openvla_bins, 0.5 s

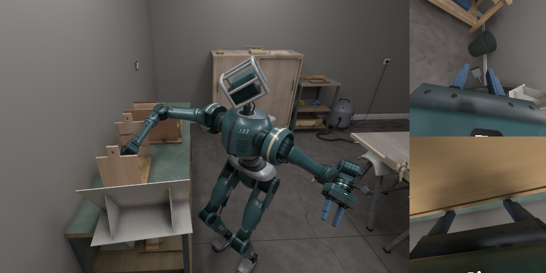R -521 215 1266, -63 70 35, 8 50 -86, 109. L 447 299 797, -49 83 -26, -84 -53 -11, 40. Base. Camera 840, 0 -87 -49

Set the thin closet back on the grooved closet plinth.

144 83 100 128 128 128 255 128 128 128 128 128 128 92 128 128 128
